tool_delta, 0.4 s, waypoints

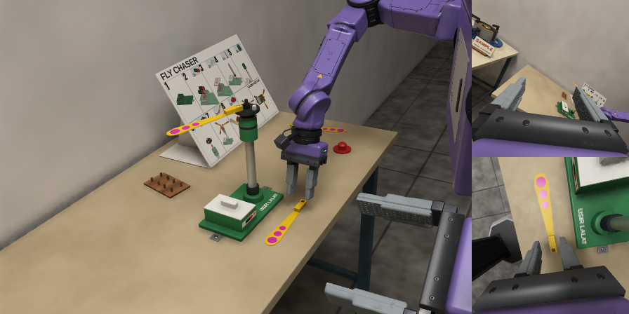R 103 619 942, -14 97 -22, -83 0 55, 37. L 96 322 378, -85 7 52, 45 -43 78, 94. Base. Camera 670, -4 48 88, 100 8 0

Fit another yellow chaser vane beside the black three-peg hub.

R497501511499500499500 L500500500 B500500500
